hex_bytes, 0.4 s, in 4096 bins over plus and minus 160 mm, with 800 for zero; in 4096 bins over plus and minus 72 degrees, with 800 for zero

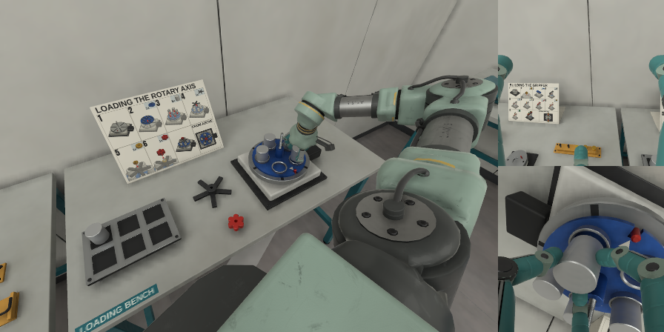R 179 535 594, 4 94 34, -91 18 -38, 41, tips 0 -30 146, 23 13 146, -26 14 146. L -556 37 -54, -64 7 76, 67 -42 61, 142, tips 0 82 147, 71 -41 147, -71 -41 147. Base. Head -46 46. Camera 672, 0 72 70, 100 0 0

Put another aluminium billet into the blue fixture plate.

82E812873800800800D1D800800800800800800800800800800800800800800800000800800800800800800800800800800800800800800
